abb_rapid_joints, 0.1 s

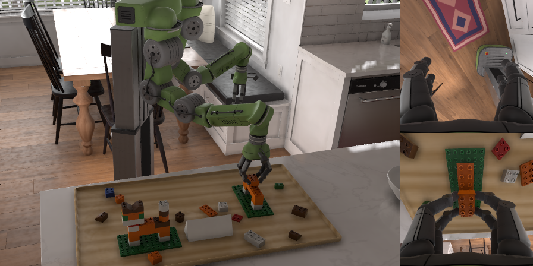R joints 26 -13 81 41 125 141 -106, 467 -391 101, -1 0 -100, -91 -42 1, 24, tips 19 -19 146, 18 21 146, -18 20 146, -18 -20 146. L joints 40 -39 72 82 65 -154 115, 316 397 72, 0 0 -100, 0 -100 0, 126, tips 18 74 147, 18 -74 147, -18 -74 147, -18 74 147. Torso joints 809. Base. Camera 530 -1779 982, -17 87 -46, 98 20 3
T_ROB_R: MoveAbsJ [26.5,-12.8,81.0,41.0,125.2,140.9,-106.3], vmax, fine, tool0;
T_ROB_R: g_MoveTo 24.4;
T_ROB_R: Set_thumb [18.7,-19.1,145.6];
T_ROB_R: Set_index [18.4,21.3,145.7];
T_ROB_R: Set_middle [-18.4,20.5,145.9];
T_ROB_R: Set_ring [-18.4,-20.0,145.6];
T_ROB_L: MoveAbsJ [40.3,-39.0,72.1,81.9,65.1,-153.9,114.8], vmax, fine, tool0;
T_ROB_L: g_MoveTo 126.1;
T_ROB_L: Set_thumb [18.4,74.0,146.6];
T_ROB_L: Set_index [18.4,-74.1,146.5];
T_ROB_L: Set_middle [-18.4,-74.1,146.5];
T_ROB_L: Set_ring [-18.4,74.1,146.5];
Set_torso [808.5];
Set_base [0.0,0.0,0.0];

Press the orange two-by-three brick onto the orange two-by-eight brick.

T_ROB_R: MoveAbsJ [26.3,-12.8,80.3,41.3,125.6,140.0,-106.3], vmax, fine, tool0;
T_ROB_R: g_MoveTo 9.4;
T_ROB_R: Set_thumb [18.6,13.8,126.3];
T_ROB_R: Set_index [18.4,-24.5,116.0];
T_ROB_R: Set_middle [-18.4,-26.2,115.1];
T_ROB_R: Set_ring [-18.4,24.9,116.6];
